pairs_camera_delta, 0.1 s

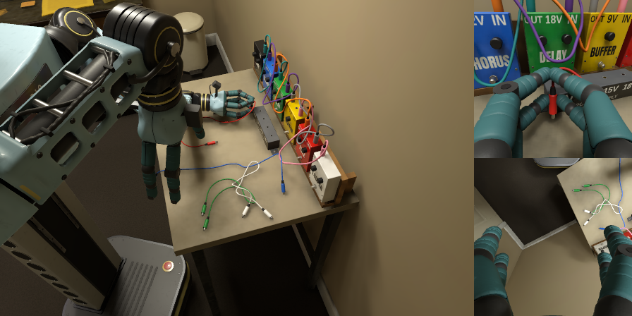R -96 3 570, 4 62 78, 23 -77 60, 112, tips 19 -66 131, 19 66 131, -19 66 131, -19 -66 131. L 42 -183 1206, 100 4 3, -1 78 -62, 0, tips 19 2 132, 19 -8 133, -19 -11 131, -19 11 131. Base. Camera 888, -4 -62 -78

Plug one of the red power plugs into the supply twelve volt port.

R: position x=+0 y=+0 z=+0 rotation rx=+0.0 ry=+0.0 rz=+0.0 | L: position x=-5 y=-3 z=-24 rotation rx=+0.1 ry=+5.5 rz=+0.9 thumb thumb_x=+0 thumb_y=-17 thumb_z=-9 index index_x=+0 index_y=+26 index_z=-15 middle middle_x=+0 middle_y=+22 middle_z=-12 ring ring_x=+0 ring_y=-22 ring_z=-11 | base forward=+0 left=+0 turn_left=+0.0
